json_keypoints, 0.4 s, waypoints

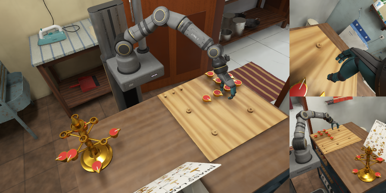R 545 327 113, 0 -1 -100, 100 -1 0, 49, tips 12 8 105, 18 70 106, 3 70 105. Base. Camera 1012 -267 830, -66 24 -71, 44 89 -12
{"arm": {"points": [545.0, 327.5, 233.3, 510.1, 327.1, 113.3, 579.3, 326.5, 113.2], "thumb": [12.2, 8.4, 104.8], "index": [18.0, 70.3, 105.6], "middle": [3.1, 70.1, 105.4]}, "base": [0.0, 0.0, 0.000]}

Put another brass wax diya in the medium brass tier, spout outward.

{"arm": {"points": [462.3, 409.4, 184.8, 429.5, 419.0, 64.7, 496.2, 400.0, 65.0], "thumb": [12.3, 8.5, 104.9], "index": [18.0, 70.5, 105.6], "middle": [3.2, 70.7, 105.4]}, "base": [0.0, 0.1, 0.000]}
